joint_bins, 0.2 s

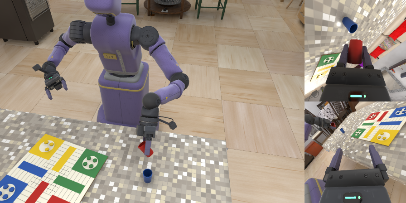R joints -31 39 31 130 -49 33 -65, 345 -212 605, 78 61 -13, 54 -76 -37, 68. L joints 64 45 -36 96 37 -71 -38, 564 232 584, 66 1 -75, 71 34 62, 33. Torso joints 14. Camera 1020 319 1252, -73 -11 -68, -17 99 2

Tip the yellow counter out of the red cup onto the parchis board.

128 128 128 128 128 128 128 255 152 106 99 121 123 119 82 106 128
